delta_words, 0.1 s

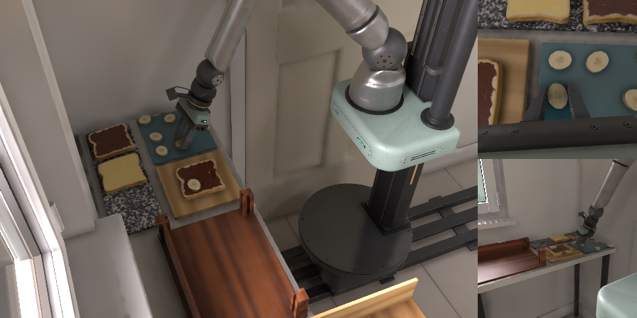R -172 1083 1123, -41 88 -23, -49 0 87, 31. Base. Camera 1118, -1 72 70, 100 1 0

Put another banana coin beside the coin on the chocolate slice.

R right 4 up 22 near 15 cw 1 close 1 B500500500
